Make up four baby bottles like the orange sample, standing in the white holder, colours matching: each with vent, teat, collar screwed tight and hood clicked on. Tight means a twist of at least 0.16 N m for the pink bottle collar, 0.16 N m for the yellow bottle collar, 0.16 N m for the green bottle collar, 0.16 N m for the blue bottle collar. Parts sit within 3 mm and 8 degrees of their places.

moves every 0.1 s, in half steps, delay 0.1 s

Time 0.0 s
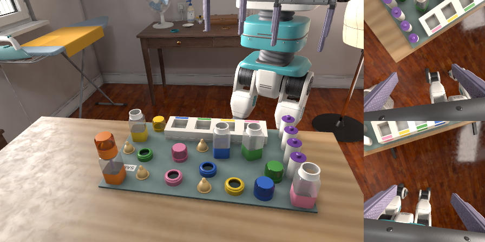C534 R536559489500600500419500558128e485502543 L586563441500600500419500558128e660507430

hold
B500500495
B500500482
B500500466
L496500501 B500500451
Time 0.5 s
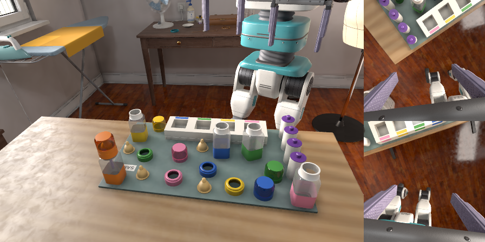C534 R534559491500600500421500561128e485502546 L583563441500600500421500561128e657507429

R499500502 B500500440
R499500502 B500500434
B500500434
B500500439
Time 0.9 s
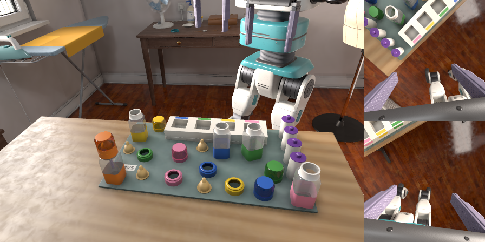C534 R525559506500600500434500575128e486502567 L563563448500600500434500575128e635507422

B500500449
B500500462
B500500479
R501500498 L502500499 B502500493
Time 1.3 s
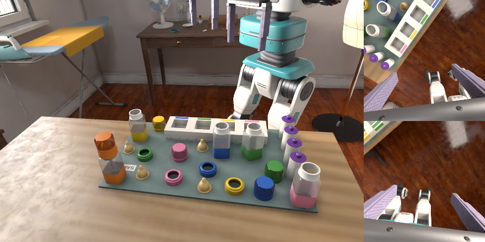C534 R519559518500600500445500583128e491502586 L549563455500600500445500583128e615507419

B510500500
L501500498 B521500501
B533500500
B543500499
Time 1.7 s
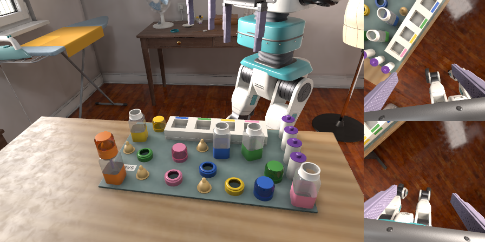C534 R515559515500600500445500584128e488502585 L544563452500600500445500584128e610507417

B552500499
B558500499
B562500499
B565500499
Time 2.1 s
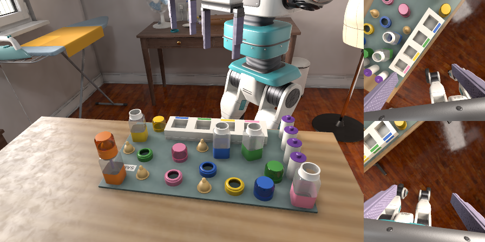C534 R495559502500600500445500584128e470502573 L524563440500600500445500584128e592507405

B565500499
B563500499
B559500499
B553500499
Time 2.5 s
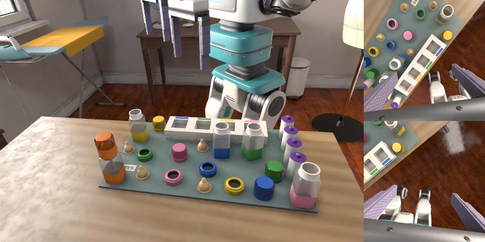C534 R471560487500600500446500584128e446502558 L500563424500600500446500584128e568507389

B544500499
B535500499
B524500500
B513500500
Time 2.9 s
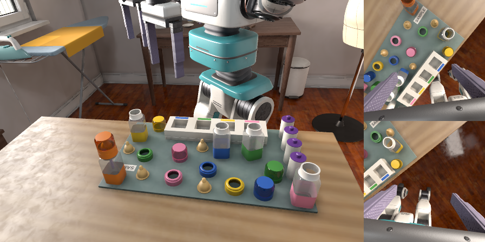C534 R455560477500600500446500584128e429502547 L484563414500600500446500584128e550507378

B503500503
B499500510
B499500521
R499500498 B500500533
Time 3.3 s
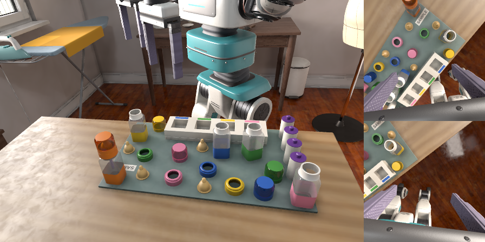C534 R455559475500600500444500583128e426502544 L485563413500600500444500583128e549507377

R499500496 B501500544
R501500498 L502500499 B501500553
B501500561
L502500499 B500500567
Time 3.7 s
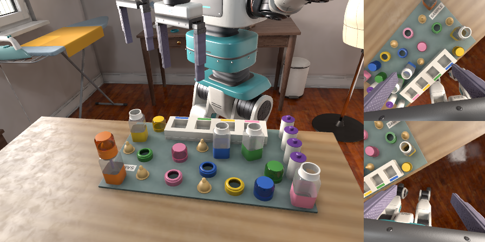C534 R460559463500600500433500574128e422502529 L499563405500600500433500574128e566507379

B500500572
L502500499 B500500576
B500500578
B500500577
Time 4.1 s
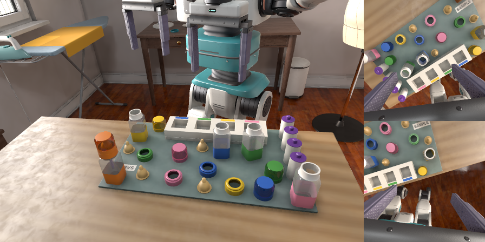C534 R472560445500600500418500557128e420502503 L523563398500600500418500557128e593507387

B500500575
B500500572
B500500567
B500500560
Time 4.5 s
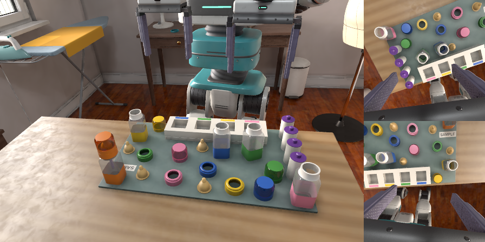C534 R488559431500600500407500537128e424502475 L548563396500600500407500537128e619507401

B500500551
L498500501 B500500542
B500500532
B500500521
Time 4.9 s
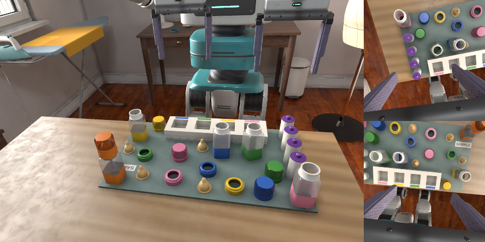C534 R499559424500600500403500523128e431502456 L564563399500600500403500523128e635507415

R498500501 L498500499 B500500509
hold
hold
hold
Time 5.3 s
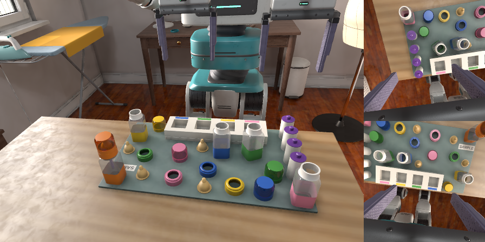C534 R501559423500600500402500521128e433502452 L566563399500600500402500521128e638507419

hold
R510516491500498500500 L504524493
R519536480500496500494 L510550485500500500467
R530556468500496500500 L518574476
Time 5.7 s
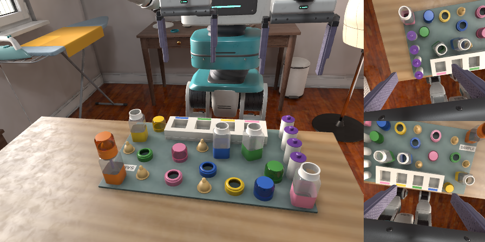C534 R503562422500600500402500520128e434503451 L567567398500600500402500521128e638508418

R537568460500494500473 L519588472500500500460
R540574457500492500500 L519598472500500500460
R540574457500492500471 L521600471498500501460e513540501
R540574457498494499500 L519598474498500501460e511536501
